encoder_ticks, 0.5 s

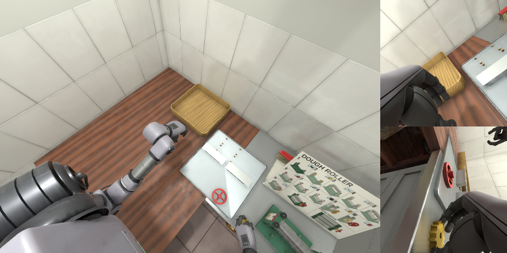R joints -25 11 95 70 -31 -125, 330 -242 16, 64 -14 -75, 31 94 10, 36, tips 14 21 124, 23 74 126, 5 70 125, -12 41 58, -27 39 53. L joints -15 6 125 4 -74 4, 390 291 218, 0 0 -100, -100 0 0, 33, tips 15 -23 124, 23 -71 126, 5 -71 126, -11 -40 66, -27 -37 59. Torso joints 746. Base. Head 43 63. Camera 206 43 939, 33 31 -89, 68 -73 0
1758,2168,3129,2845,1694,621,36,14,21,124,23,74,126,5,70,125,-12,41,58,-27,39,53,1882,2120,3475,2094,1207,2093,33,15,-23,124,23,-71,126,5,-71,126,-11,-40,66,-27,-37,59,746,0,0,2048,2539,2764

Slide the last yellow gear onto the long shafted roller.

1709,2199,3253,2723,1702,841,22,16,26,123,23,69,125,5,68,124,-12,42,59,-27,39,53,1883,2119,3475,2094,1207,2092,33,15,-23,124,23,-71,126,5,-71,125,-12,-41,65,-27,-38,59,746,0,0,2048,2539,2764
